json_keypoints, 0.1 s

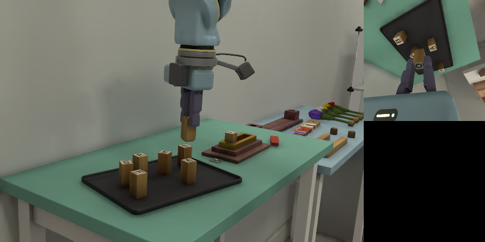R 538 16 113, 0 1 -100, -91 42 0, 18. Camera 159 601 268, 55 -80 -22, -82 -57 5
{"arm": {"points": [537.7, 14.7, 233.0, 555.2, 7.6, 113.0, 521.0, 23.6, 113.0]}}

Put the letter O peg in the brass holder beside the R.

{"arm": {"points": [540.0, -40.9, 237.0, 549.7, -43.0, 117.0, 530.7, -36.8, 117.0]}}
